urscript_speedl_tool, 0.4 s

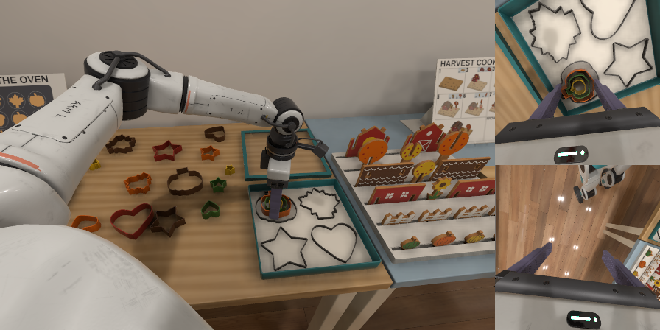R 431 204 -147, 0 100 0, -27 0 96, 128. L 77 503 445, 0 100 0, -18 0 -98, 80. Base. Head 40 40. Camera 528, 0 64 77, 100 0 0

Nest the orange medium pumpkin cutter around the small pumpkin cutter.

speedl(in_tool([0.000, 0.000, 0.000, 0.00, 0.00, 0.00]), a=5) # right
rq_move(0) # right
speedl(in_tool([0.000, 0.000, 0.004, 0.01, 0.00, 0.00]), a=5) # left
rq_move(69) # left
set_base([0.000, 0.000, 0.000])
set_head([0.00, 0.00])
